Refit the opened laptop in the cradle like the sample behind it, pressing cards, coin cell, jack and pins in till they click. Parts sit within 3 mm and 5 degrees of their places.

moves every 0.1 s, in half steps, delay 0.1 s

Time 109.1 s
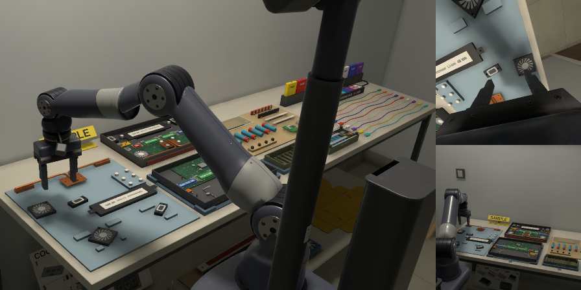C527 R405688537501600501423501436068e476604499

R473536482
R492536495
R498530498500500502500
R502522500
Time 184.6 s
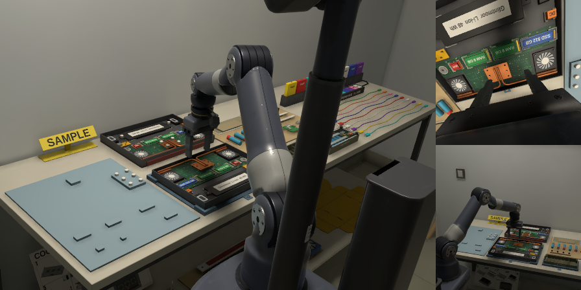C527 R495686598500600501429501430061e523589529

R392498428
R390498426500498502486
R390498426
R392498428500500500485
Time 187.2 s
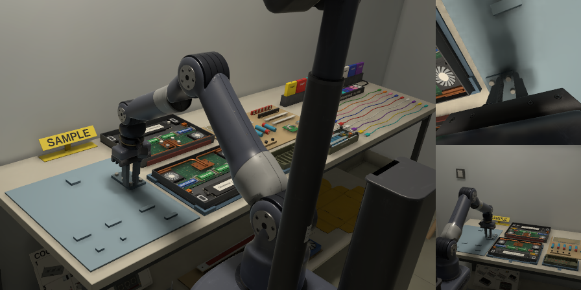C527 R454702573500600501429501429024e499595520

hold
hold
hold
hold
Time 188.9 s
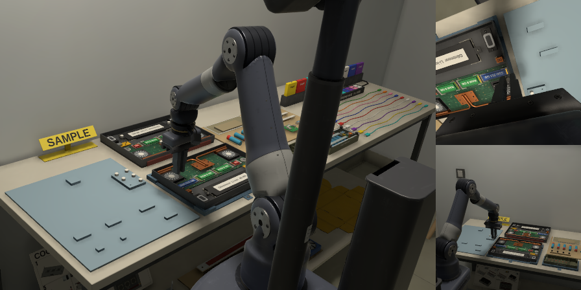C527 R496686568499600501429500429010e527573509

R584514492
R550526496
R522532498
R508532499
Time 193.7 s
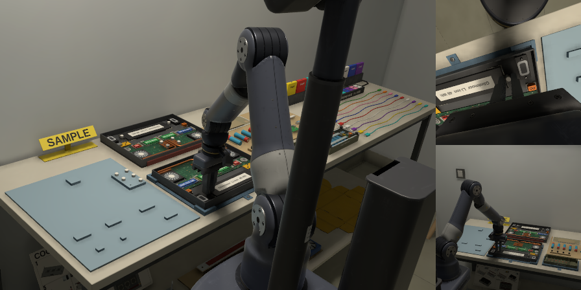C527 R512700566500600501429500429014e530576515

R494458500
R484444503
R457448511
R423460518500500500510
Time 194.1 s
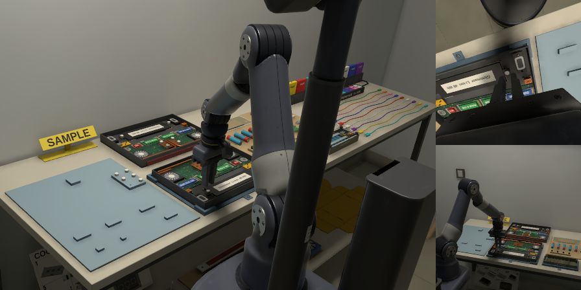C527 R510690567500600501429500429014e530573510

R396480524
R380494529
R374500530
R378500527
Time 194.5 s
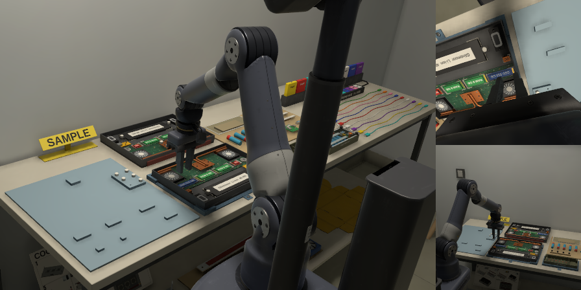C527 R486687573500600501429501429024e518579514

R390500526
R407504523
R439516515
R470530506
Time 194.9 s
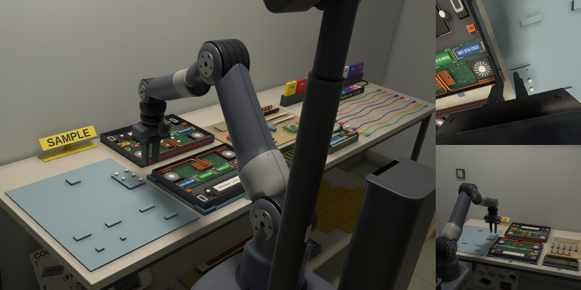C527 R463687579500600501429501429024e506589519

R490532503
R498530500
R502524498
R502516498
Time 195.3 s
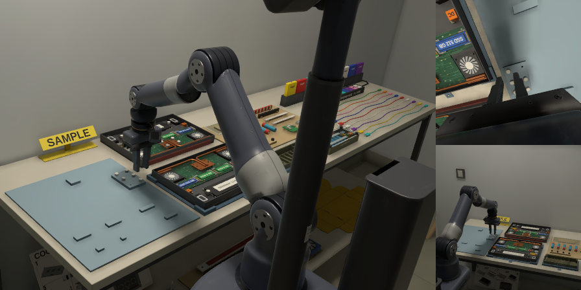C527 R461694579500600501429501429024e504592521

R504508500
hold
hold
hold
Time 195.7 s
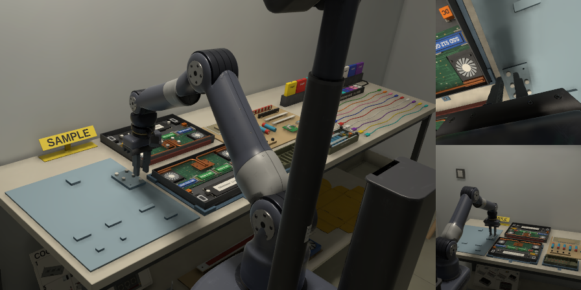C527 R461696579500600501429501429024e504593522

hold
hold
hold
R502498498
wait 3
R502506498
R502514498
R500522498
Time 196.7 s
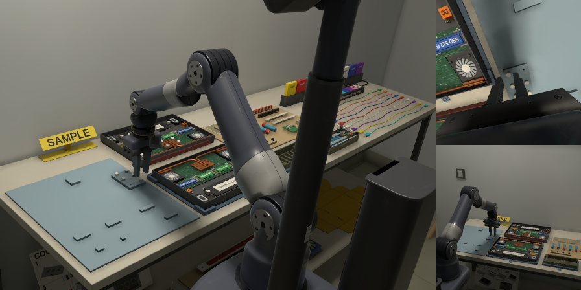C527 R461698579500600501429501429024e504593522

R500524500
R502518500
R502510500
hold
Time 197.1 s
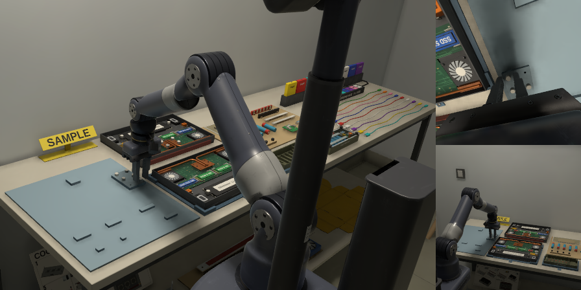C527 R461702579500600501429501429024e503595523

hold
R502498498500500500482
hold
hold
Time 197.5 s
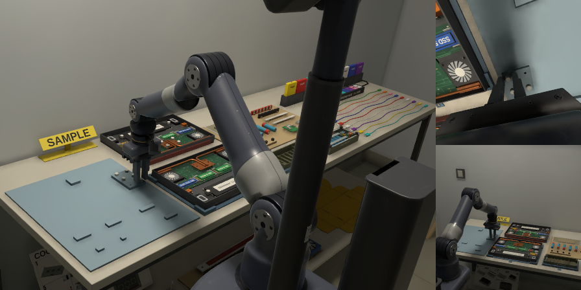C527 R461702579500600501429501429010e502595523

hold
R502498500
hold
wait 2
R502488498
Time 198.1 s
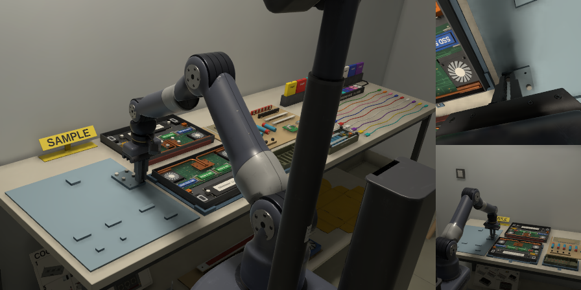C527 R461702579500600501429501429010e503595523

R502474500
R504454500
R512442501
R535440509
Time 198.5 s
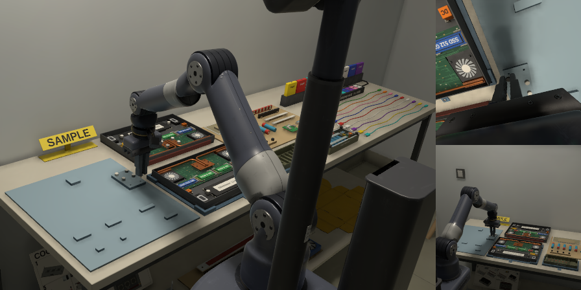C527 R463692580500600501429501429010e505591521

R564450519
R594470527
R617488531
R627496537
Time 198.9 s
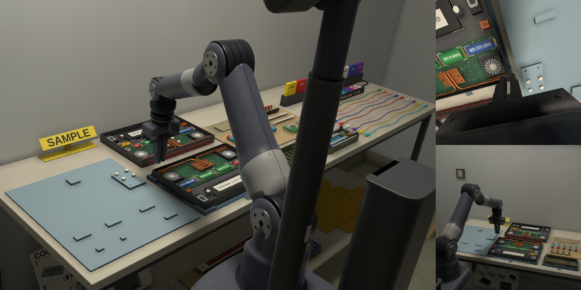C527 R484686586499600501429500429010e516585521

R627498537
R627500537
R629500536
R627498537
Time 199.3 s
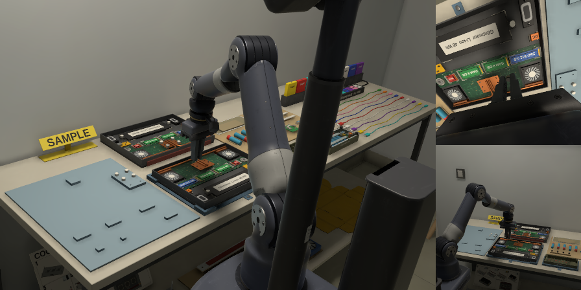C527 R512687594499600501429500429010e529583524

R629498536
R625500537
R623500535
R613500532
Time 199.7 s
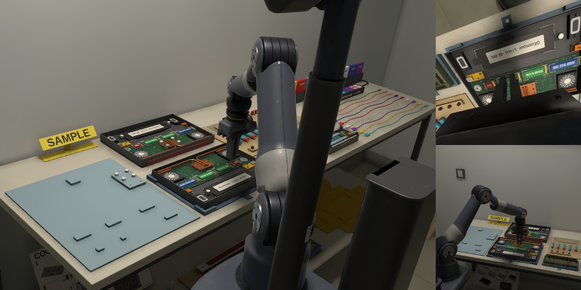C527 R540687602499600500429500429010e542584528

R594504527
R564516519
R533528510
R512532503
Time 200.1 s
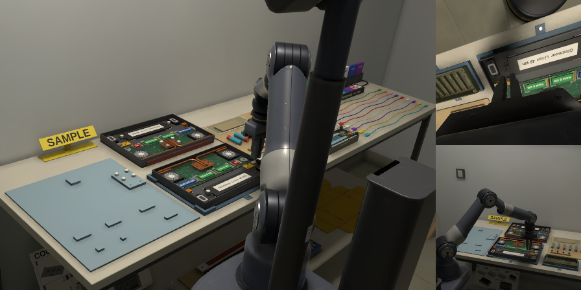C527 R551690605500600500429500429010e549588532

R502530500
R500522498
R500516498
R500508498
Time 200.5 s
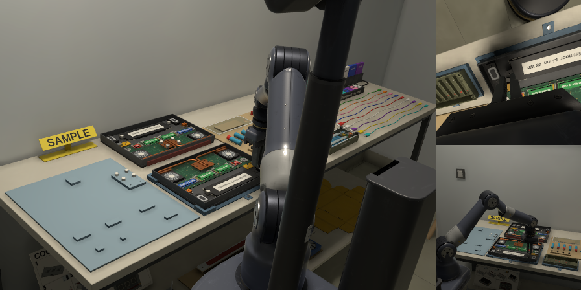C527 R552695605500600501429501429010e549591534

R500504498
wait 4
R500498498
R498498498
hold
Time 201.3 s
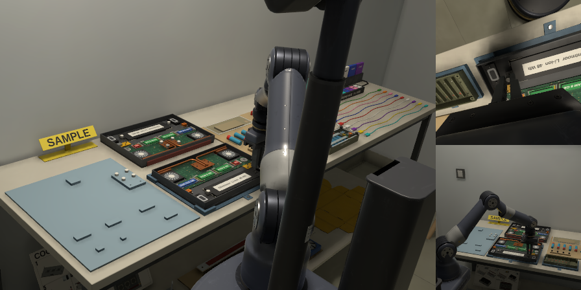C527 R552696605500600501429500429010e549591535

hold
hold
R500500498
R500504496
R500506496
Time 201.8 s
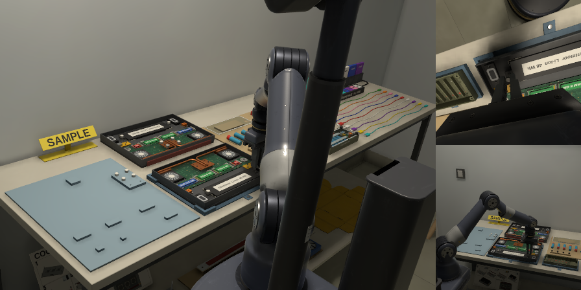C527 R551697605500600501429500429010e549591535

R500506498
R500506500
R502506500
R502504498
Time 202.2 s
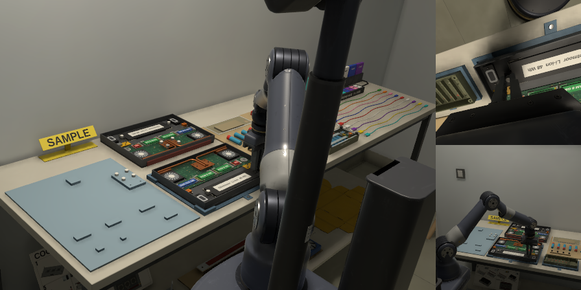C527 R551698605500600500429500429010e549591535

R500504500
hold
hold
R500510500
R500518500
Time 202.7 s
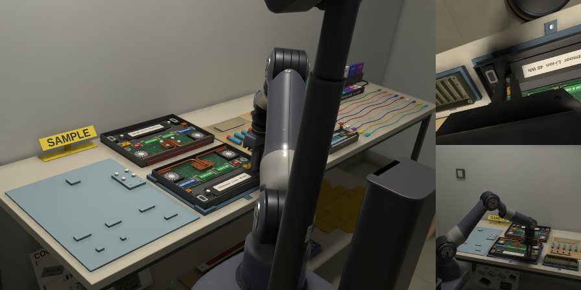C527 R551699605500600501429500429010e549592536

R500522500
R500526500
R500528500
R500526500
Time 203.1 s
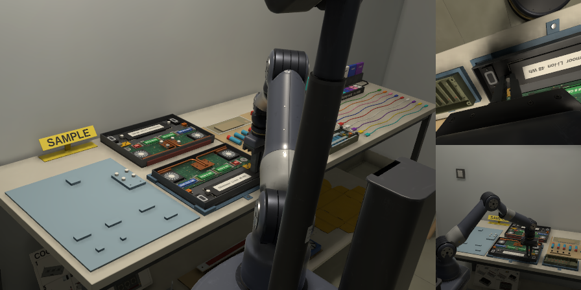C527 R551700605500600501429500429010e549593536

hold
hold
R500526498
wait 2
R500518498
R500510498
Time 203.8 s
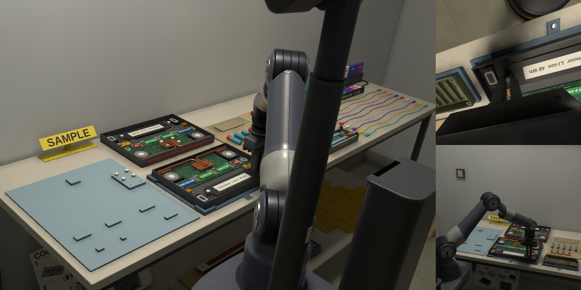C527 R551700605500600501429501429010e549593536

R500504498
R500500498498500500510
R500498500498500500504
hold
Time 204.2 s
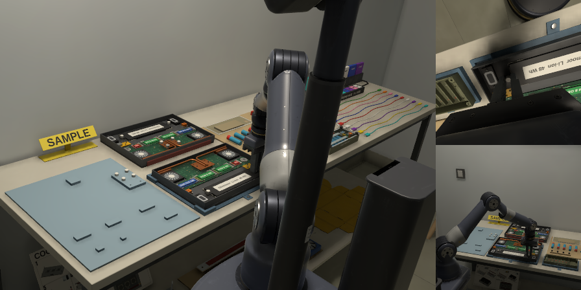C527 R551700605500600500429500429014e549593536

hold
hold
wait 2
R502488498
R500472496
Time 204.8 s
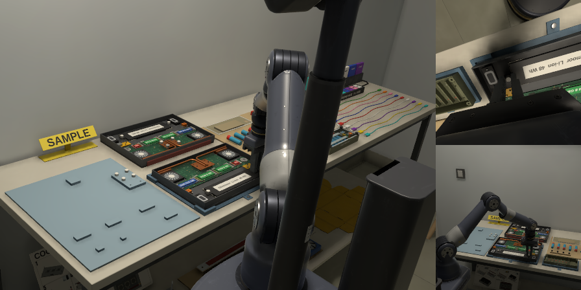C527 R552698605500600500429500429014e549592536

R492452497
R477440494
R445448484
R410466473500500500510
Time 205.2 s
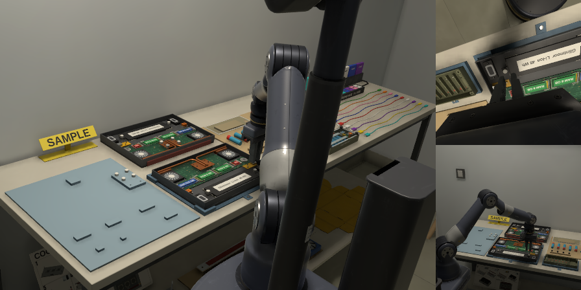C527 R546689604500600500429500429014e546587531

R383482467
R373494465
R365498464
R367500462
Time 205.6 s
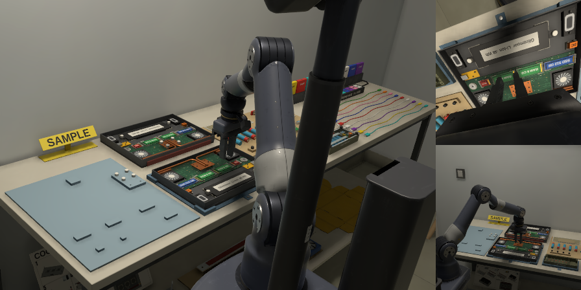C527 R518686597500600500429500429024e533584526

R367500462
R367498464
R367498464
R367500462
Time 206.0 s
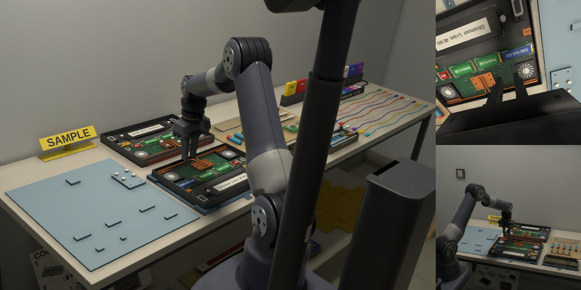C527 R485686588500600500429500429024e519585523

R369500464
R367500464
R377498467
R391500470
